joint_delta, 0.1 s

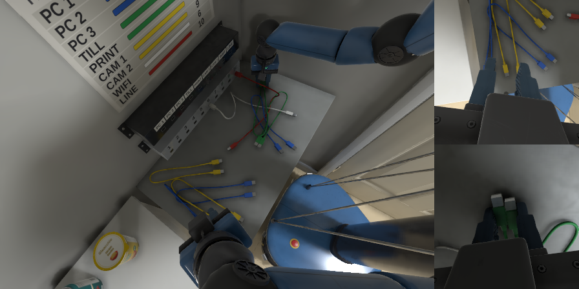R joints 5 20 60 -2 -79 53, 550 -261 826, 2 -3 -100, -84 -54 0, 27. L joints 28 -15 139 21 -101 -38, 384 288 1056, 46 -15 -87, -31 -95 0, 28. Torso joints 804. Base. Camera 308 269 1464, 34 -29 -90, -81 -57 -13

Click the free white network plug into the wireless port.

R512481583497439466473 L500500500500500500500 B500500500
